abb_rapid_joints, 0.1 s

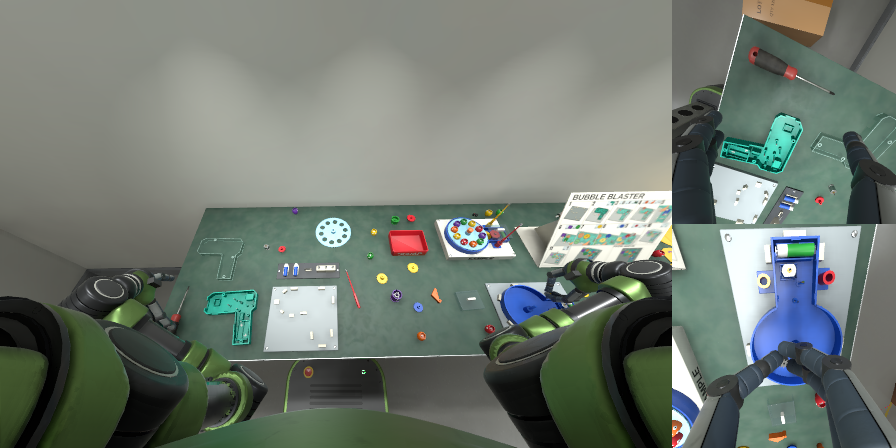R joints 67 25 88 34 -99 121, 341 -688 858, -8 4 -100, -100 -6 8, 0, tips 0 -10 145, 12 2 145, -12 9 147. L joints 58 -6 138 24 -98 153, 298 480 914, 1 0 -100, 94 34 1, 126, tips 0 75 145, 12 -74 147, -12 -74 147. Torso joints 569. Base. Head 0 54. Camera 105 -1 1565, 58 0 -81, 0 -100 0
T_ROB_R: MoveAbsJ [66.6,25.0,88.1,34.3,-99.4,121.1], vmax, fine, tool0;
T_ROB_R: g_MoveTo 0.0;
T_ROB_R: Set_thumb [0.0,-9.6,145.4];
T_ROB_R: Set_index [11.5,2.4,145.2];
T_ROB_R: Set_middle [-11.5,8.9,146.9];
T_ROB_L: MoveAbsJ [57.9,-5.9,138.1,23.9,-97.6,152.7], vmax, fine, tool0;
T_ROB_L: g_MoveTo 126.1;
T_ROB_L: Set_thumb [0.0,75.2,145.4];
T_ROB_L: Set_index [11.5,-74.1,146.5];
T_ROB_L: Set_middle [-11.5,-74.1,146.5];
Set_torso [569.1];
Set_base [0.0,0.0,0.0];
Set_head [0.0,54.4];

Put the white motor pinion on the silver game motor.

T_ROB_R: MoveAbsJ [70.4,32.4,76.0,33.6,-96.1,117.0], vmax, fine, tool0;
T_ROB_R: Set_thumb [0.0,-6.7,144.3];
T_ROB_R: Set_index [11.5,2.1,145.0];
T_ROB_R: Set_middle [-11.5,3.1,144.4];
Set_base [0.1,0.2,0.0];
